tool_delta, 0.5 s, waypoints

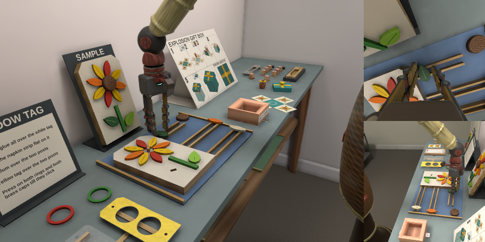R -88 417 836, 1 100 0, 79 -1 61, 39. Camera 465, -1 43 90, 100 3 0

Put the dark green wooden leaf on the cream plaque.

R489502508500500500500
